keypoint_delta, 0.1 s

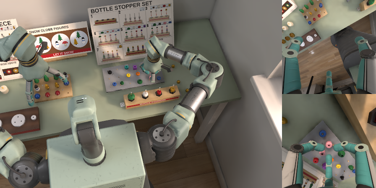R 92 1274 791, 0 100 0, -84 0 -54, 26, tips 0 -21 133, 18 11 132, -18 10 133. L -332 940 540, 0 100 0, 98 0 22, 142, tips 0 82 147, 71 -41 147, -71 -41 147. Base. Camera 1315, 3 88 47, 100 -3 0

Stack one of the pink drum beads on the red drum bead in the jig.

R499509500497501498504501503t500500500i500500501m500500500 L500500500 B500500500
